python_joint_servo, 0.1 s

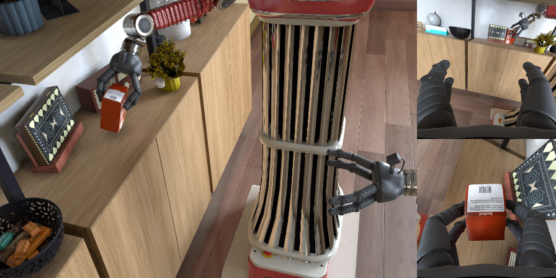R joints -41 9 42 122 46 -51 40, 251 -521 116, 67 -14 -73, 16 -93 33, 56, tips 18 -36 146, 18 36 147, -18 36 147, -18 -36 147. L joints 25 40 -73 64 -10 60 136, 382 120 56, 13 -99 -7, -98 -14 12, 126, tips 18 74 147, 18 -74 147, -18 -74 147, -18 74 147. Torso joints 550. Camera 1128 127 740, -74 -31 -60, -32 94 -9
right.servo_j([-0.711, 0.159, 0.724, 2.129, 0.807, -0.885, 0.699])
right.gripper.move(0.056)
right.move_thumb(0.018, -0.036, 0.146)
right.move_index(0.018, 0.036, 0.147)
right.move_middle(-0.018, 0.036, 0.147)
right.move_ring(-0.018, -0.036, 0.147)
left.servo_j([0.442, 0.699, -1.277, 1.111, -0.180, 1.053, 2.377])
left.gripper.move(0.126)
left.move_thumb(0.018, 0.074, 0.147)
left.move_index(0.018, -0.074, 0.147)
left.move_middle(-0.018, -0.074, 0.147)
left.move_ring(-0.018, 0.074, 0.147)
torso.move(0.550)

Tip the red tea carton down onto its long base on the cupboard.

right.servo_j([-0.721, 0.162, 0.685, 2.170, 0.683, -0.884, 0.654])
right.gripper.move(0.041)
right.move_thumb(0.018, -0.032, 0.146)
right.move_index(0.018, 0.027, 0.146)
right.move_middle(-0.018, 0.028, 0.146)
right.move_ring(-0.018, -0.027, 0.146)
